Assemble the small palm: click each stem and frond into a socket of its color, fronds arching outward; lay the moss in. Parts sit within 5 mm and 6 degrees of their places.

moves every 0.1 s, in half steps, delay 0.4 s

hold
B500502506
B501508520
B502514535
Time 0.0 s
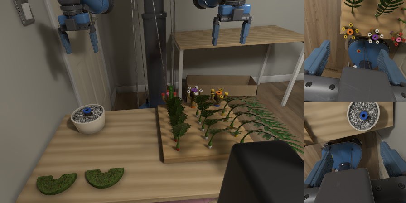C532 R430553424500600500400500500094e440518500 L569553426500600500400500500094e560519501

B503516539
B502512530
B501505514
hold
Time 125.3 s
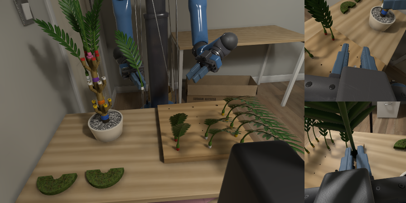C532 R485585409540531414409501458010e456595534 L536586420428549450443500582026e567589520

R460462479502538499500 L547532502503464497500
R460462479500540500500 L547532504503464497500
R461462481500540500500 L547532504504464499500
R463464482500538500500 L545530505504464499500
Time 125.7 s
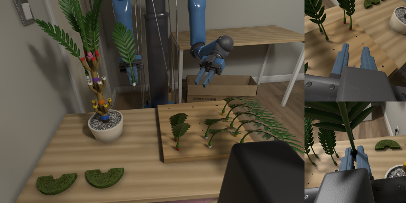C532 R477577405514531406401502486010e457595531 L546593420445551434423500564026e566593531

R464466484500538500500 L546530507504464499500
R465468488500538500500 L548530506504464499500
R468470491500538500500 L548532506504464499500
R473476494498538501500 L546530507504466499500
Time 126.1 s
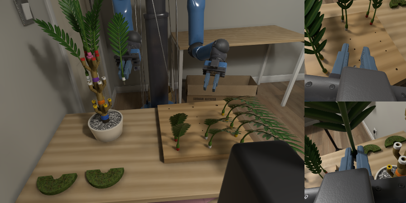C532 R469569400486531406401502515010e460593522 L556600421466554423408500540026e565595540

R476480497498538501500 L542528508504468499500
R478482503496538501500 L535524506502474499500
R481486508495538504500 L526518504502480499500
R487492512495538504500 L513508502502488499500
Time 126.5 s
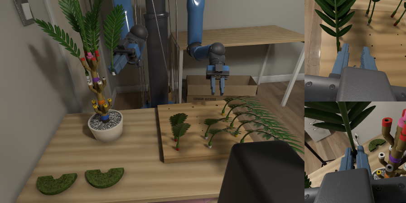C532 R461562398460531414410503543010e465590512 L567607423488556418401500514026e564596546

R490496516495538504500
R491500519495538506500 L500500500
R494502523496536507500
R497506526494536508500
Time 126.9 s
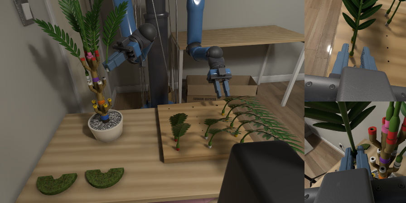C532 R457559398436528428426503567010e470586504 L574612424503558418400500496026e563596549

R498510528494536508500
R499512530497536509500
R496512528497532509500
R492510521496524507500
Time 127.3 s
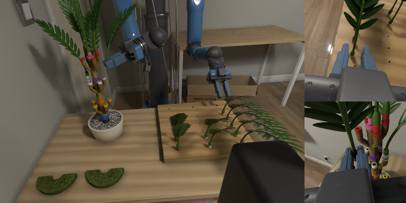C532 R455559403417522448447503585010e474582499 L574612424504558419400500495026e563596549

R487510512497516505500
R476508503501508502500
R469506495
R480504496
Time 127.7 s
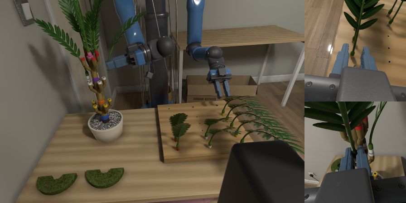C532 R455562409406514470470504595010e478579496 L574612424504558419400500495026e563596549

R493502498
hold
hold
R502502501 L501508489
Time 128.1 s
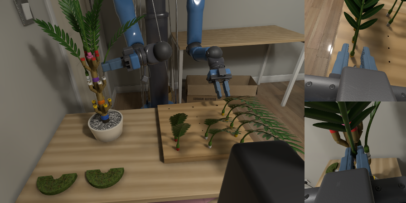C532 R450563409404512475475503597010e476579494 L574612424504558419400500495026e563596549

R502504501499502498500 L500516479
R500508500501502496500 L501518475499498498500
R498510499502500493500 L501516475
R496510499505500488500 L500514479
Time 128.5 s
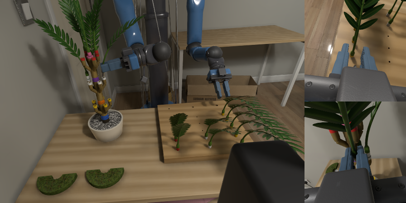C532 R449564409404512475475504597010e476579494 L574612423504558419400500495026e563596549

R496510499507500483500 L501512483
R495512497509500481500 L502510485
R495514497509500481500 L500508487
R496520499506500486500 L500504494
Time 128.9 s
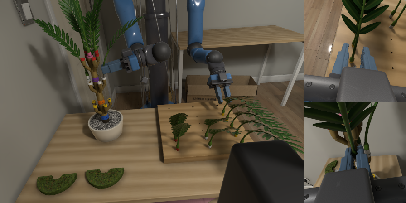C532 R449566409404516476476503597010e476579494 L574616418505558418400501495026e563595545

R496524499503500491500
R498530501503500495500
R498540499
R498548499
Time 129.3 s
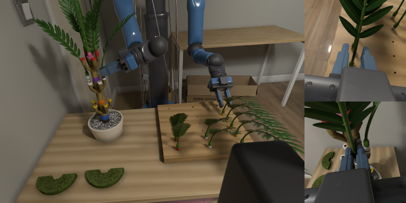C532 R448569409408531477476501597010e475578492 L574619415505558419400501495026e564595542

R498552499506500494500
R498554499
R498552499
R498538499
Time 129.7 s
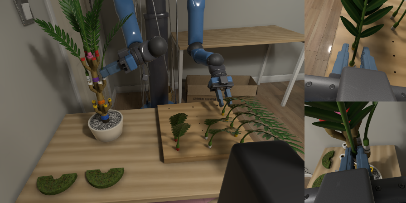C532 R448569409408531477476502597010e475577492 L575618416505557418400501495026e564595542

R498524499
R498510499
R498498499
hold
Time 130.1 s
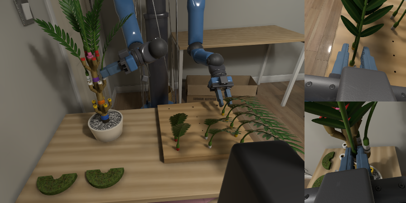C532 R448569409407529476476502597010e475578492 L575618416505557418400501495026e564595542

hold
hold
hold
hold
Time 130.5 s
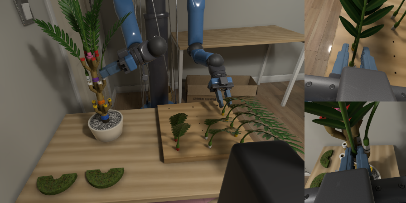C532 R448569408408532477476500597010e475578492 L574619415505558419400501495026e564595542

R500500500500500500500
hold
hold
hold
hold
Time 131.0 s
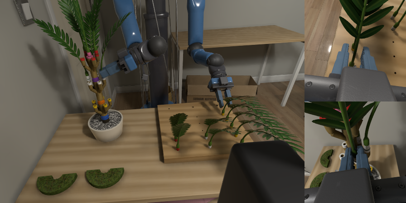C532 R448569408408533478476500597010e475577492 L574618415505558419400501495026e564595542

hold
hold
hold
R500500500500500500512 L500500500500498500474
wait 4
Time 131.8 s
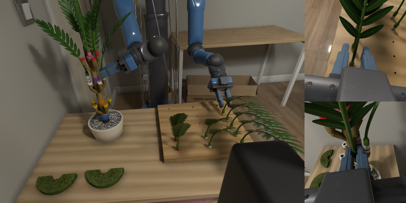C532 R448569408408532478476500597010e475577492 L574619415505558419400501494026e564595542

hold
hold
L501496504496500501500
R504498501 L502494506494500500500
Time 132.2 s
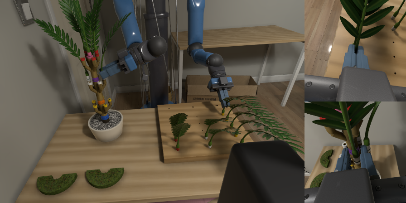C532 R448569408408532478476500597022e475577492 L574619415506558419400501494004e564595542

R521492506501500498500
R535486512501498496500 L501494502498500501500
R533488511499496498500 L501476502
R524494509500492500500 L498458501
R514502510500482500500 L496454501500502500500
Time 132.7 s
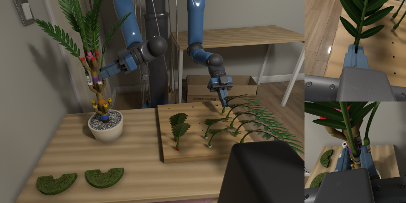C532 R448569408408532478476500597022e475577492 L575618415505556417400500494004e564595543

R510508512500472500500 L490460501500506500500
R504512513500468500500 L474468504500514500500
R502514512500466500500 L458476507500522500500
R502516512500464500500 L444482509500530500500
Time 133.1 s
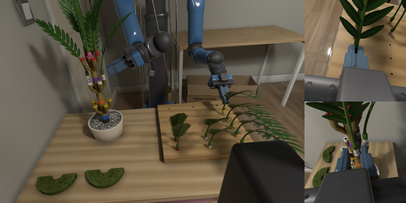C532 R455567410409534475473500596022e478577493 L575613415505555417400500494004e564595543

R502516512500464500500 L434484510500536500500
R502516512498464501500 L428484511500538500500
R502516512498464501500 L428488511500538500500
R502516514500464500500 L431488513498538501500
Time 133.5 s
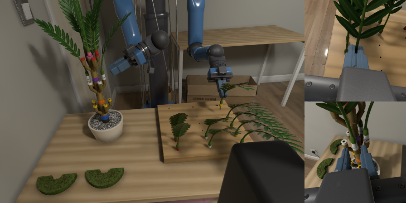C532 R456570413418534454451500587022e474585504 L569606416497555417400500504004e564595542

R502516514500464500500 L431488513499538502500
R502516514500462500500 L431488515501536502500
R502518514500462500500 L432490517500536500500
R505516515500464500500 L432490517500538500500
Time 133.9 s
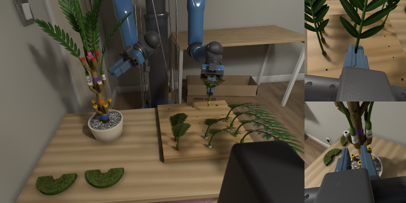C532 R457573416434534433429501570022e466592519 L554603419474555421405500531004e563595541

R505516517500464500500 L431488515500538500500
R505516517500464500500 L432486517500538500500
R505516517500464500500 L434486516500536500500
R505516517500464500500 L434488516500536500500
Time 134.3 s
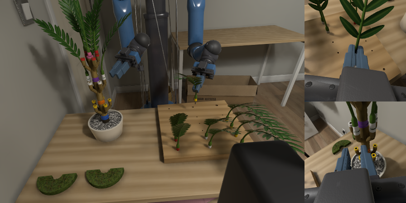C532 R458577419456534417412500547022e459595533 L539600422453555431417500556004e563594538

R506516519500464500500 L432486517501538502500
R506516519500464500500 L432486517501538502500
R508518519500464500500 L431486515500538500500
R508516519500462500500 L431486513500536500500
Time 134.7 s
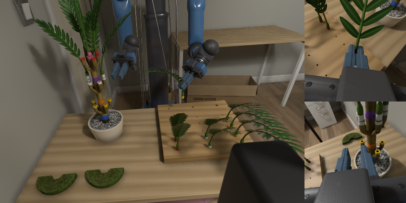C532 R459581422480534408402500521022e455596546 L524598425435555447437500577004e562593532

R506516521500462500500 L431486513502536499500
R506516521500464500500 L430484511502538499500
R506516521500464500500 L428482510500538500500
R506516521500462500500 L428484510500536500500
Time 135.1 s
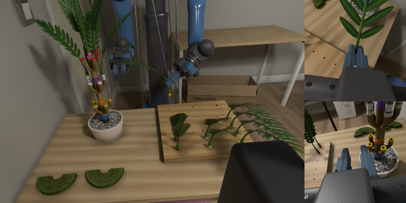C532 R460584427506534406400500494022e455595555 L508595429423554468462500592004e560590523

R507516523500462500500 L428484510500536500500
R505514524500464500500 L427482508500536500500
R505512522500466500500 L426482506500536500500
R503510518500472500500 L428484505500536500500
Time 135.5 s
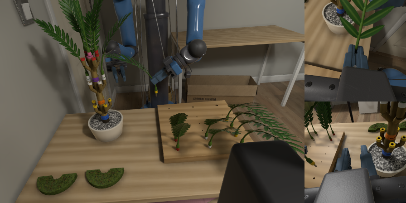C532 R461588431531534411406500467022e458595557 L492591431417555491489500599004e555584511

R502508514500480500500 L434484503499534498500
R502504508500490500500 L447486504500526500500
L464490505500518500500
L482494503500510500500
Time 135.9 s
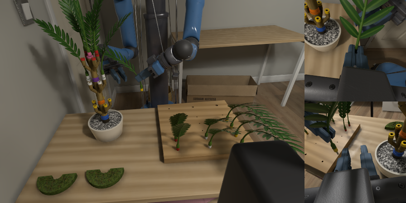C532 R462591436554534423418500443022e459595552 L476588433418555515517500598004e546575499

hold
R500500500
hold
hold
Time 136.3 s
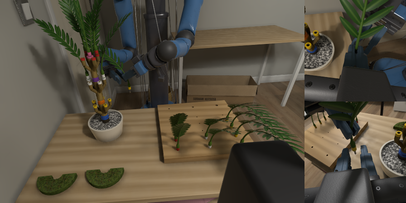C532 R462592438561534428424500435022e458596550 L464585434423555532538499593004e538563489

R501500498
R511504488
R519510480502500499500
R520512475
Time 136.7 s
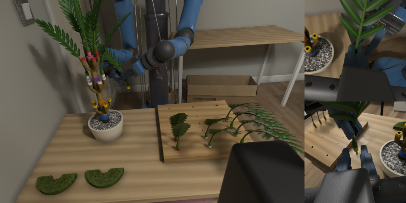C532 R462592438561534428424500436022e458596550 L463585434423555533539499592004e537562489

R518510478
R516508483
R513506488
R508504493
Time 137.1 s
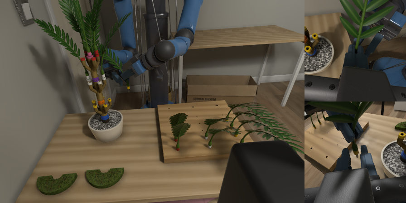C532 R465594435561535429424501435022e458596549 L463585434423555533539499592004e537562489

R501500498
hold
R498498501500500500478
hold
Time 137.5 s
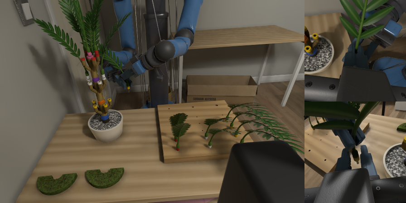C532 R468596431561535429424501435022e456596547 L463585434423555533539499592004e537562489

hold
R500500500
R500500500 L501500502500500500514
hold
hold
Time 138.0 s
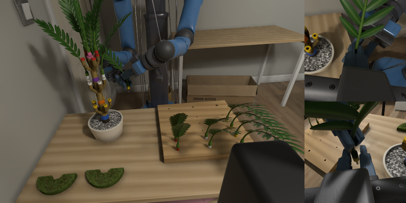C532 R468596431561535429424501435013e456596547 L463585434423555533539499592004e537562489

hold
hold
hold
L504496499500500500540
L517484493500500500540
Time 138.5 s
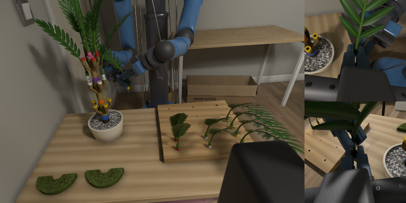C532 R468596431561535428424501435010e456596547 L463585434423555533539500592015e537563489

L529470487501500502540
L533456486502500506529
L531444486503500510500
L528430489506500513500
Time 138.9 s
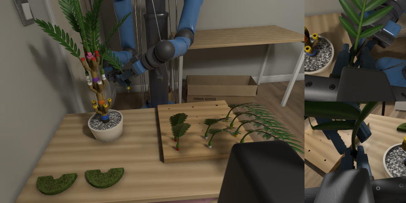C532 R468596431561535428424501436010e456596547 L464585434423555533539500592032e537563489

L526424490507500515500
L522432491506500513500
L517446493505500511500
L510470497
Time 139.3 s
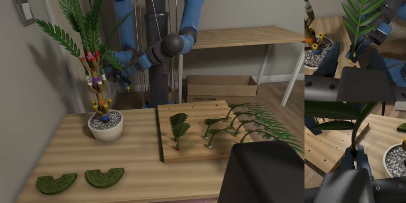C532 R468596431561535428424501435010e456596547 L470576431421551533539500592062e541561486

hold
hold
hold
R477490492499498498500 L513508496500492500500
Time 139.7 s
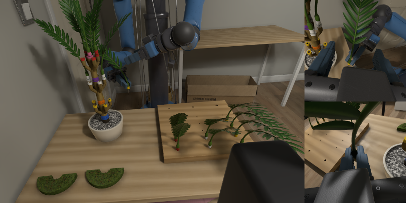C532 R468596431561535428424501435010e456596547 L475561429416542535538500592076e544558483

R453480483500494494500 L531516493500480500500
R439472477500490494500 L545526490499472498500
R436470476500490494500 L553532488499466496460
R436474474500490494500 L557532487499464496460
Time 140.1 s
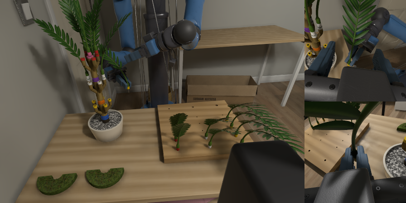C532 R468596431561534429424501435010e456596547 L476560429416541535538500593076e544557483

R437480471498490494500 L557532487499464496460
R428488461496490493500 L559532486499464496500
R419494454495490491500 L559534488499462498462
R427498453495492491500 L559534486501462498500
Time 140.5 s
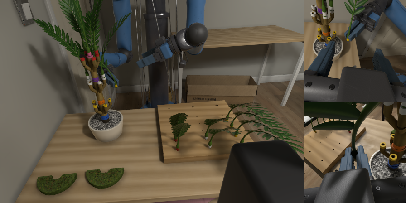C532 R454590426568531433429505430010e451595535 L486567426411543514516500599076e550568490

R443500459496496493500 L560532486501464496500
R465502467497498497500 L563532487501464496500
R485502471498498499500 L564534489501462496500
R507504475 L564532489501462498500
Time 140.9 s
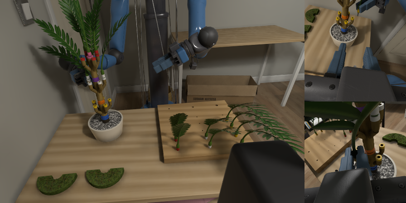C532 R438587417575524438435507424010e440591520 L499574423412545488487500599035e557578501

R520504477 L564532489501464498500
R517502487 L563534487501464498500
L563534487501462498500
L564532489503462497500
